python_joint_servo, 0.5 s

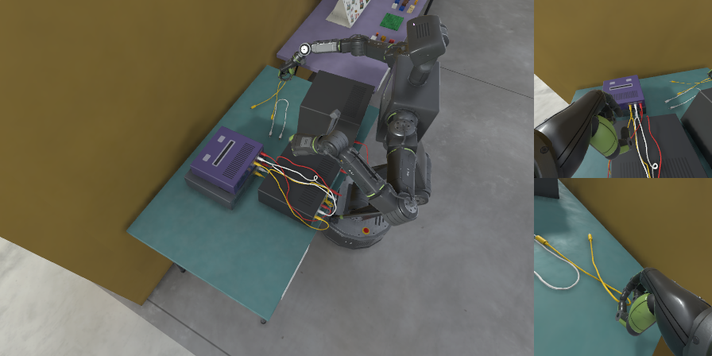R joints 56 45 -67 45 107 -40 -32, 612 -378 43, -2 22 -98, 97 25 4, 0, tips 17 37 107, 20 50 108, 7 46 63, -10 43 55, -22 42 50. L joints 77 95 -49 119 107 -71 35, 381 336 419, -1 -42 -91, -100 1 0, 11, tips 18 -29 106, 17 -65 107, 6 -43 74, -10 -40 66, -21 -39 60. Torso joints 453. Base. Camera 318 1064 1391, 14 -49 -86, -96 -27 0
right.servo_j([0.974, 0.785, -1.174, 0.789, 1.866, -0.696, -0.552])
right.gripper.move(0.000)
right.move_thumb(0.017, 0.037, 0.107)
right.move_index(0.020, 0.050, 0.108)
right.move_middle(0.007, 0.046, 0.063)
right.move_ring(-0.010, 0.043, 0.055)
right.move_little(-0.022, 0.042, 0.050)
left.servo_j([1.352, 1.656, -0.858, 2.069, 1.868, -1.233, 0.619])
left.gripper.move(0.011)
left.move_thumb(0.018, -0.029, 0.106)
left.move_index(0.017, -0.065, 0.107)
left.move_middle(0.006, -0.043, 0.074)
left.move_ring(-0.010, -0.040, 0.066)
left.move_little(-0.021, -0.039, 0.060)
torso.move(0.453)
base.move(0.000, 0.000, 0.000)

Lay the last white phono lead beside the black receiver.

right.servo_j([0.932, 0.697, -1.113, 0.589, 1.915, -0.752, -0.736])
right.move_thumb(0.018, 0.045, 0.102)
right.move_index(0.021, 0.044, 0.103)
right.move_middle(0.007, 0.045, 0.064)
right.move_ring(-0.010, 0.043, 0.057)
right.move_little(-0.022, 0.042, 0.051)
left.move_index(0.018, -0.065, 0.107)
left.move_middle(0.006, -0.044, 0.074)
left.move_ring(-0.010, -0.040, 0.065)
